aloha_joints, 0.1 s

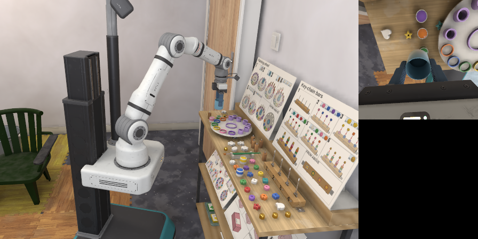R joints -52 27 87 0 65 34, 431 470 102, 0 0 -100, 31 -95 0, 49. Torso joints 290. Base. Camera 472 -1038 655, -16 90 -41, 98 18 2
[-0.912, 0.463, 1.519, -0.005, 1.129, 0.601, 0.45, 0.290, 0.000, 0.000, 0.000]

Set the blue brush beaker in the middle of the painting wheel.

[-0.821, 0.410, 1.591, -0.004, 1.114, 0.510, 0.42, 0.290, 0.000, 0.000, 0.000]
